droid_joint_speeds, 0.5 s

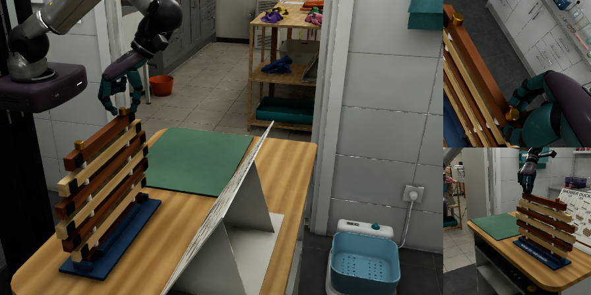R joints -11 53 -58 70 8 90 109, 499 -250 298, 0 0 -100, -85 -52 0, 29, tips 15 25 124, 24 69 125, 6 69 126, -10 40 62, -22 38 58. Torso joints 752. Base. Camera 1011 -1160 689, -26 86 -44, 96 28 0

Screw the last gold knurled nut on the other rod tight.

[-0.33, -0.47, 0.05, 0.64, -0.46, -1.03, -0.90, 0.70, 0.000, 0.000, 0.000, 0.000, 0.000, 0.000, 0.000, 0.000, 0.000, 0.000, 0.000, 0.007, 0.000, 0.000, 0.000, 0.000, 0.000, 0.000, 0.000]
